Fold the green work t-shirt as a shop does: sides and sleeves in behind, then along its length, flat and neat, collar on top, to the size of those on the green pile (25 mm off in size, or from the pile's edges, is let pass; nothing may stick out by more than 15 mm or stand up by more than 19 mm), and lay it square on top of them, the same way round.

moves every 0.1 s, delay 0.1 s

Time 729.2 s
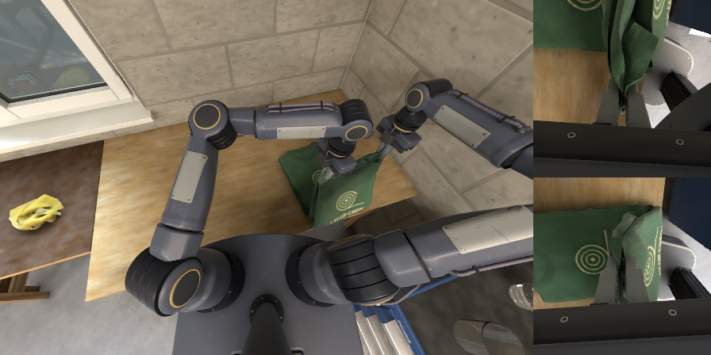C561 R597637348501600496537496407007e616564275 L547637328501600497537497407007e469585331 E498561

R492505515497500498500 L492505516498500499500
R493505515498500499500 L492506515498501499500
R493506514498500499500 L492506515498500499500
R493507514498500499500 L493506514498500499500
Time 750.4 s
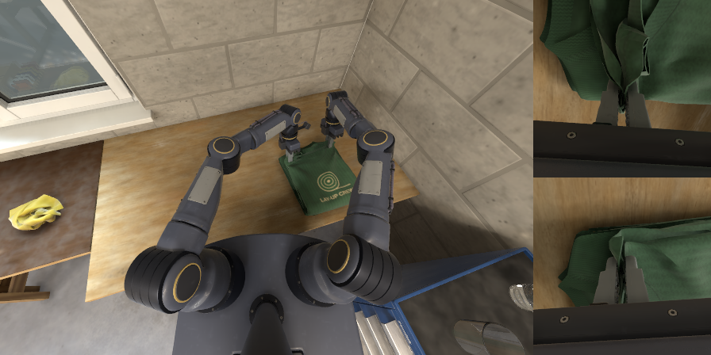C561 R576690399509597477538475411007e579614336 L527690379509597478538476410007e468620335 E498561

R498499500503500501540 L498499500502500501540
R498499502505500502540e509502498 L497500503504500502540
R497499504506500502540 L497500504506500502540e496501501
R496500506507500503529 L497499505507500502529
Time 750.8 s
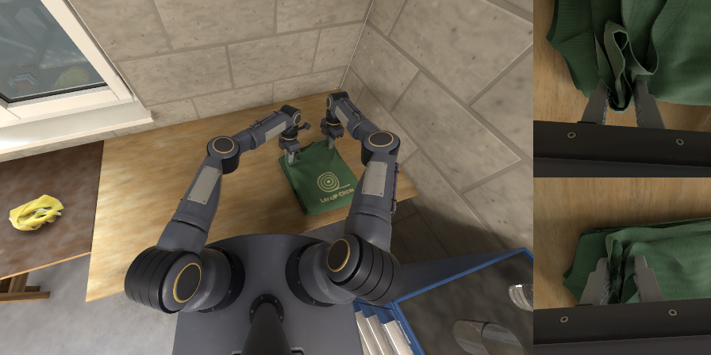C561 R576691400508598481538479410026e582614335 L526690379507598481538480410026e467620335 E498561

R495499508508500503500 L496499507508500503500
R496497508509500503500 L496498508509500504500
R496498507509500504500 L496498507509500504500
R497498506507500504500 L496497506508500503500
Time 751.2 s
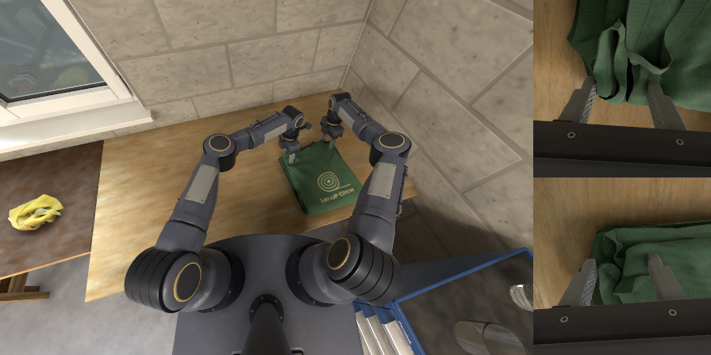C561 R574690404503600494539494408055e587613333 L525690383502600495539494408055e465618336 E498561

R497497504506500503500 L496498504506500502500
R497498502504500501500 L497499502504500501500
hold
L499499499500500500500
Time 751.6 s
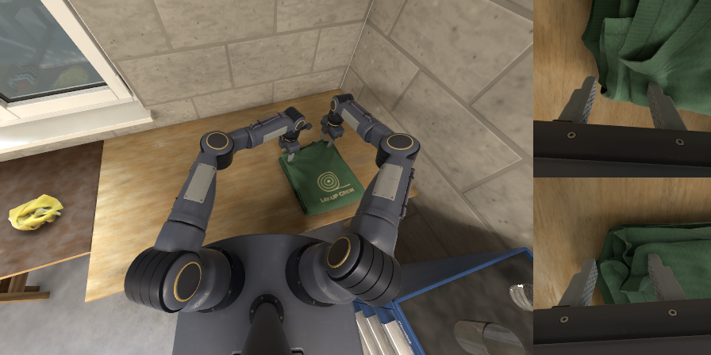C561 R573690406499600501539502408055e591612330 L524689385499600502539503408055e463616337 E498561

hold
hold
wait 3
R500499498501500500478 L500499499500500500478
R500498497502500501500 L500499497502500501500
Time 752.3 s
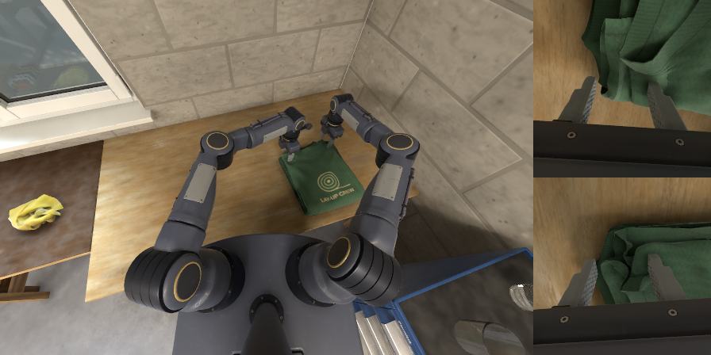C561 R573690406499600501539501408055e591612330 L524689385499600502539502408055e463616337 E498561

R501496495503500502500 L501499494504500501500
R502497494505500502500 L500499494505500502500
R502498493505500502500 L501499494505500502500
R501500494505500502500 L502500494505500502500
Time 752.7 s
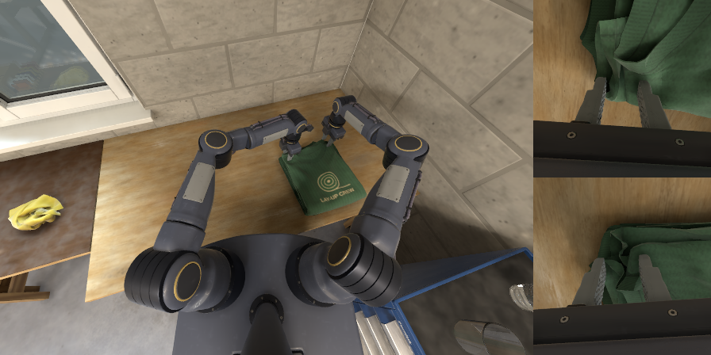C561 R574689404497600506539507408033e596610327 L524689384497600507539507408033e462615337 E498561

R501501495505500502500 L500501495505500502500
R500502496505500502500 L500502496505500502500
R499502498505500502500 L500503498504500502500
R499502499 L500503498503500501500
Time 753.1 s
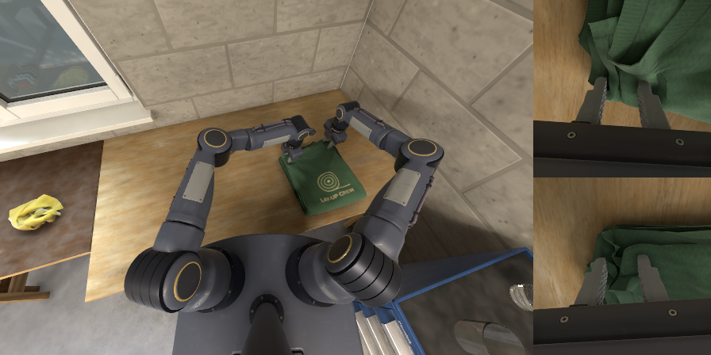C561 R575690402494599514539515409033e602609323 L525690382494599515538516409033e462613337 E498561

R499502499501500501500 L499503499
R499503499 L498503500e500507500
L499503499
R500501499
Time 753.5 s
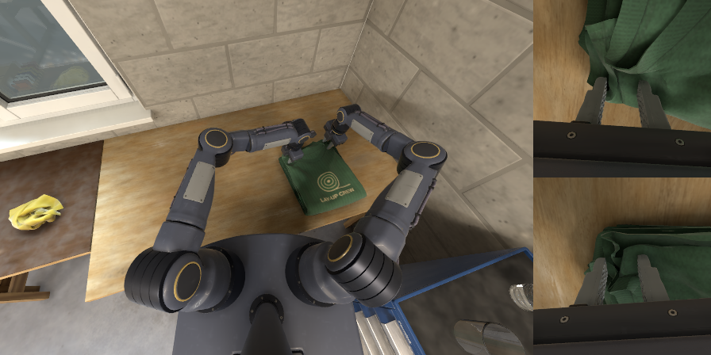C561 R575692402493598516538518409033e603610322 L525692382493598517538519410033e462614337 E498561

hold
hold
hold
R499500499504500501500 L499501499504501502500
R499499498507500502500 L499500499507501503500
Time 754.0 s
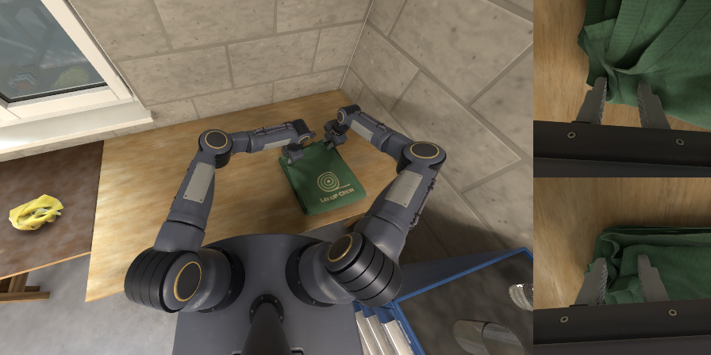C561 R575692403492598517538518409033e603611322 L525692382493598518538519410033e462614337 E498561

R500498498509500504500 L499499499509500504500
R500498499510500504500 L499499499510500504500
R500498498511500504500 L499499498511500505500
R499498498511500505500 L499499499511500505500
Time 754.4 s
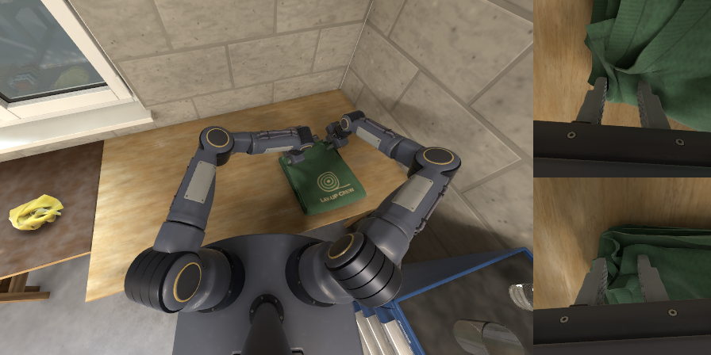C561 R575691402488595528537531412033e609610317 L526691382488595529536531412032e463611337 E498561

R500499499510500504500 L499499499510500504500
R500499499508500503500 L499499499508500503500
R500500499505500502500 L499500499505500502500
hold
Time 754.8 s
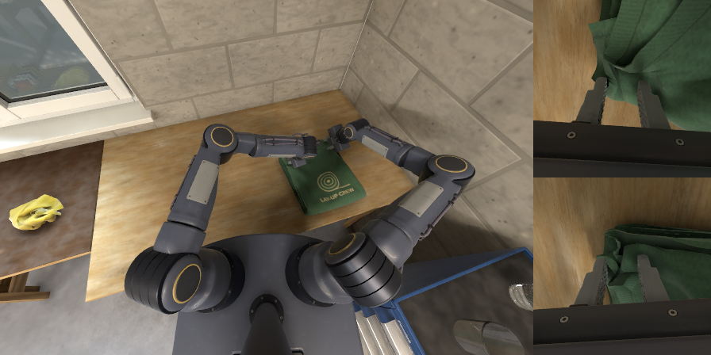C561 R575690402482589542535546418033e614610311 L526690382482589543534546418032e466608337 E498561

R499501499
hold
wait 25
R499498499498500499500 L499499500499500500500
R499496499496500498500 L499497499497500499500
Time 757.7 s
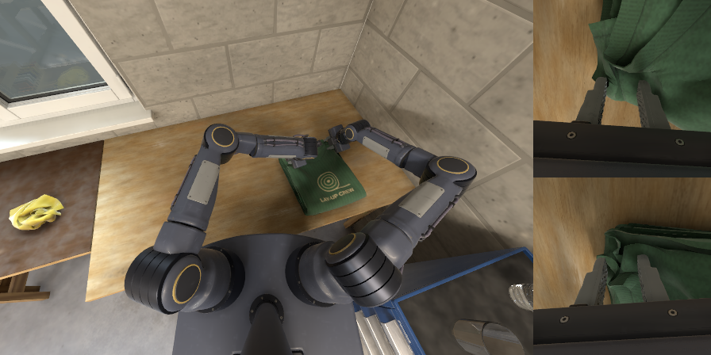C561 R575690402482589543535546418033e615610310 L526690382482588543534547418032e466608336 E498561

R499495499495500498500 L498495499494500498500
R500494499494500497500 L498494499493499497500
R499495499495500498500 L499495499495500497500
Le497504501
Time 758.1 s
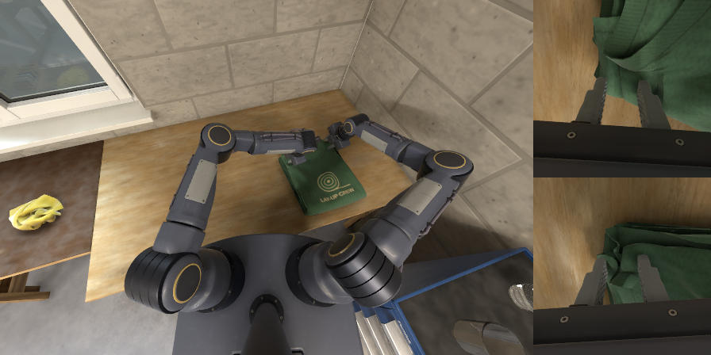C561 R575689402485592536536539415033e613608312 L525688382484592536535540415033e465608336 E498561

L500499499500500500500
hold
hold
R499497499500500500482 L499498499500500500482
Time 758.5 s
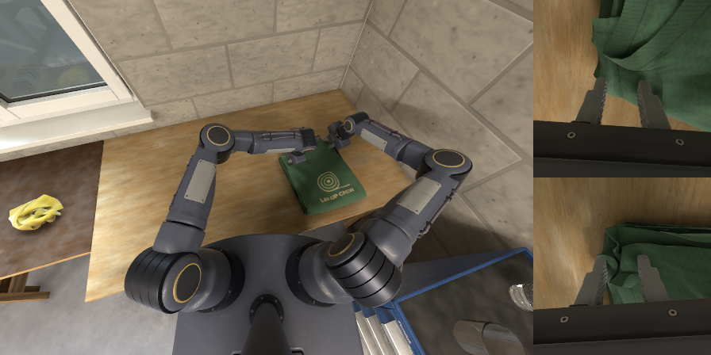C561 R575688402485593534536537414033e612607313 L526688381485593535536538415033e464608337 E498561

R499496498 L499497498
R500497497499500499500 L500498497499500499500
R501500495497500498500e498504503 L501500495497500498500
R501502495e499505502 L500502495
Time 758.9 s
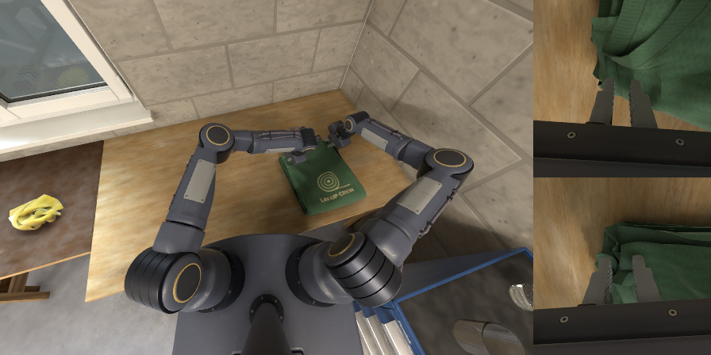C561 R575687401486593533536536414016e612607313 L526687381486593533536536414015e464608337 E498561

R500504496 L500504496
R500505497 L500505497
R500505498 L500505498
R499505499 L499505499
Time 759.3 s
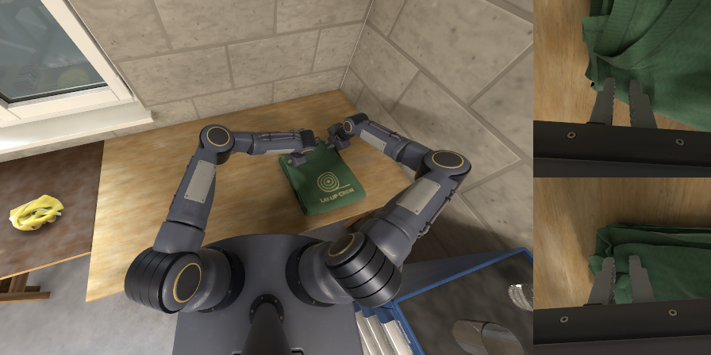C561 R576690400487594531537534413015e612608313 L526690380487594532536535413015e464609337 E498561

R499504499 L499505499
R499503499 L499504500
R499503499 L499503500
L499502499
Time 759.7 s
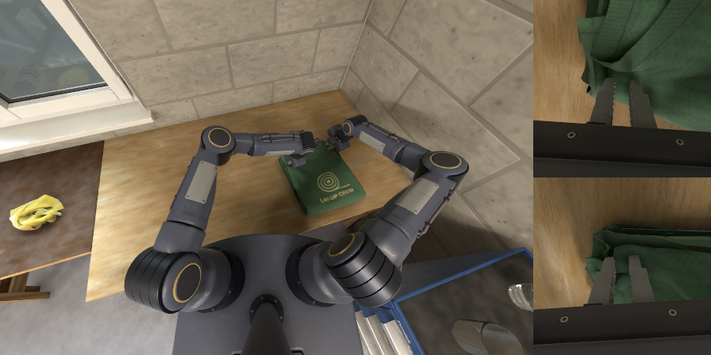C561 R576692400486594531537534413015e612610313 L526692380487594532536535413015e464611337 E498561

hold
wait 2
R500499499494501497500 L499500500495500498500
R500498499490501496500 L499498500490501496500
R499498499493500497500 L498498500493501496500
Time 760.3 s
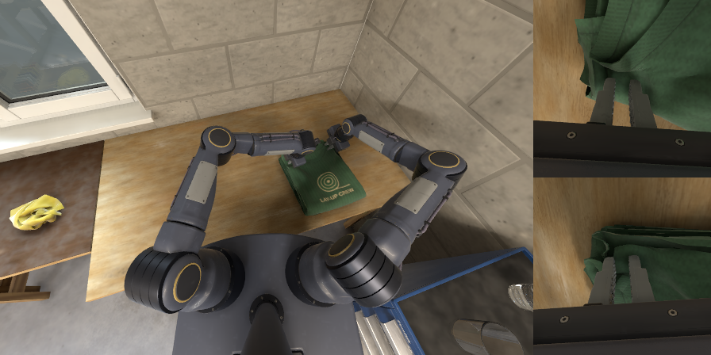C561 R575692400488595528537531412015e610609316 L526692380487595529536532412015e464611337 E498561

hold
L499499499500500500500
hold
hold
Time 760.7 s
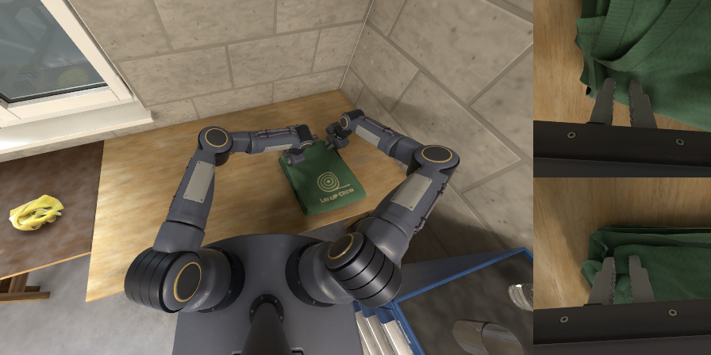C561 R576692400491597522537524410015e608609318 L526691380491597523537525410015e462612337 E498561

L499499499
hold
R499498500498500499514 L499499500497500499513e500506500
R498498501493500497500 L498499501493500497500e497509500
R498498502490500496500 L498499502491500496500
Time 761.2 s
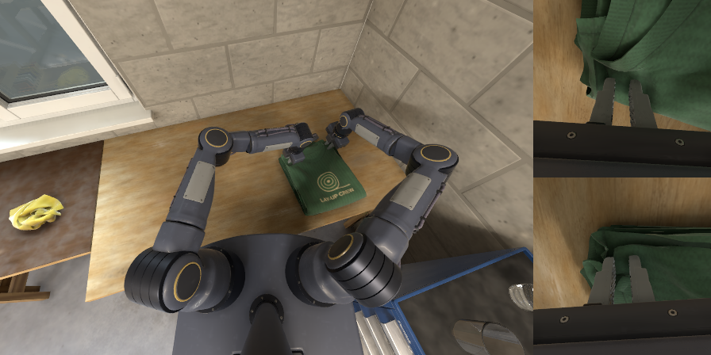C561 R576691400491597521537523410015e607609318 L526691380491597521537523410015e462612337 E498561

R498499501490500495500 L499500501490500496500
R499502499490500495500 L500501498490500496500
R500502499491500496500 L500502498491500495500
R499502498492500497500 L499503499492500496500
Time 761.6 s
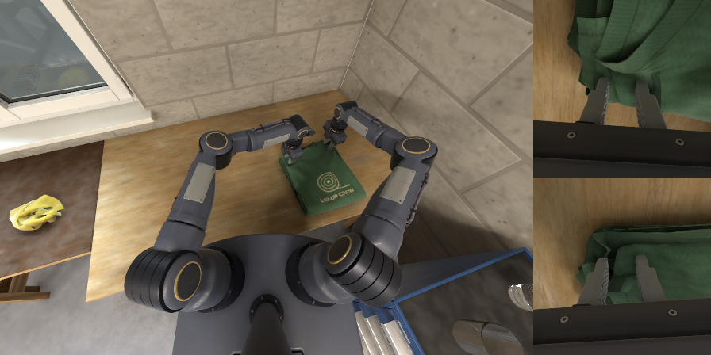C561 R575692401498600504538505408029e599610325 L526692380498600505538505408028e462616337 E498561

R499502498494500497500 L499503499494500498500
R499502499496500498500 L499503498496500499500
R499503499 L499503499498500499500
R499502499499500499500 L499502499499500499500
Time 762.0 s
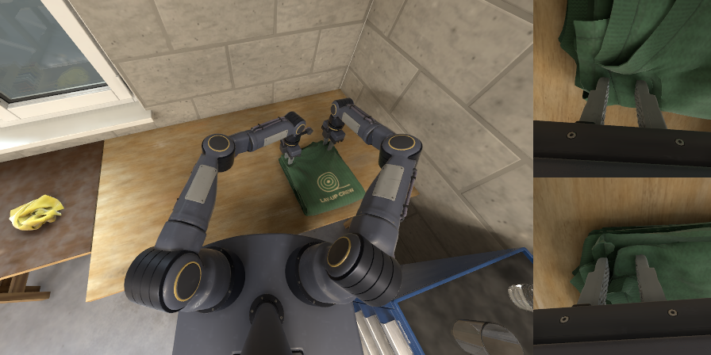C561 R575693401501600496538496408029e593612330 L526693381501600496538496407028e464619336 E498561

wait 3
R500500498500500500497 L499501498500500500497
hold
R500500497 L499501497
L500500497
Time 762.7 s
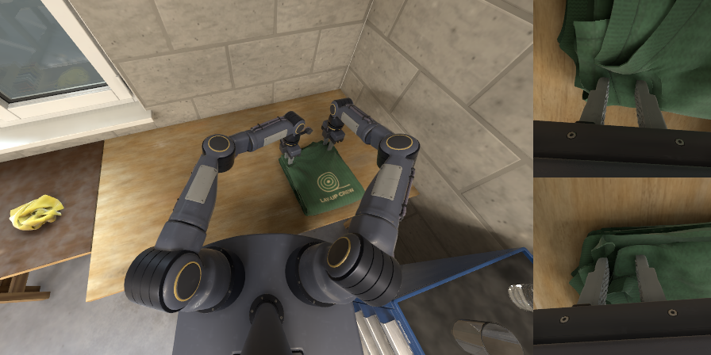C561 R575694401502600495538495408029e592612330 L526694381502600495538495408028e464619336 E498561

R500500497500500500497 L500500497500500500497
hold
R500500498500500500497 L499501497500500500497
R500500497
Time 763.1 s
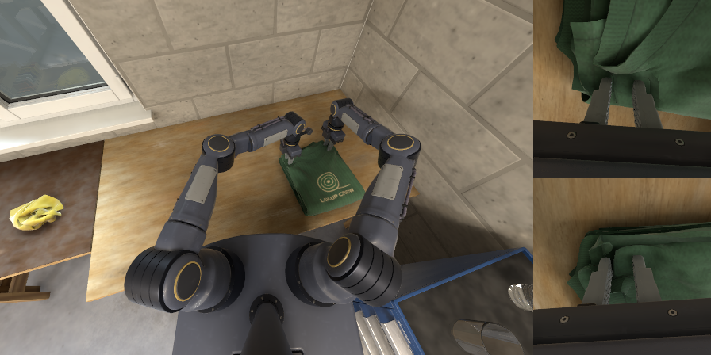C561 R576694400502600495538494408023e592612330 L526693380502600495538495408022e464619336 E498561

R500500497501500500497 L499500498501500501497
L500500497
R500500498500500500497 L500500497500500500497
R500500497
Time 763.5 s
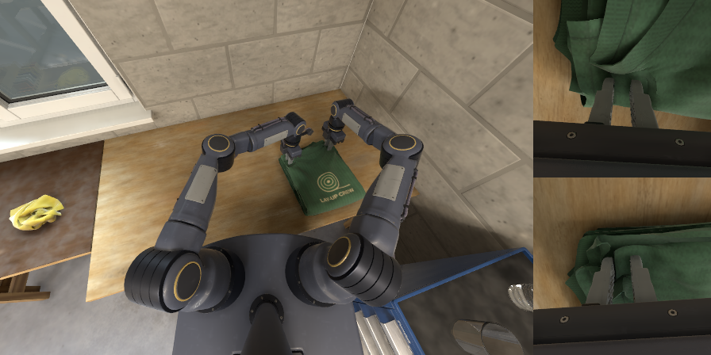C561 R576694399502600495538495408018e593612329 L527693379501600496538496407016e464619336 E498561

R500500497500500500497 L499501498500500500497
hold
R500500498501500499497 L499500497501500500497
R500500497
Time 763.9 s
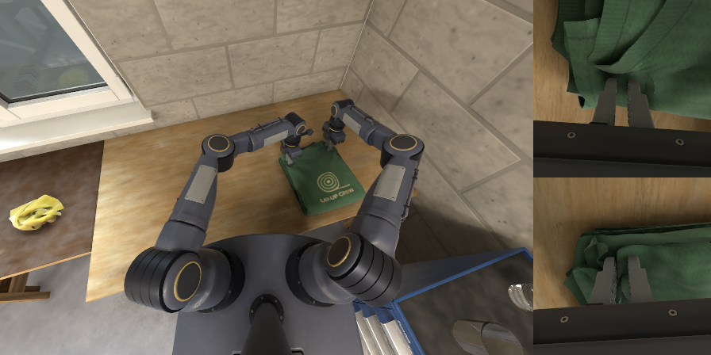C561 R576694399502600495538494408013e594611329 L527694379502600495538495407011e464619336 E498561

R500500497500500500497 L499500498500500500497
R500500497 L500501497
R500500497
R500500497
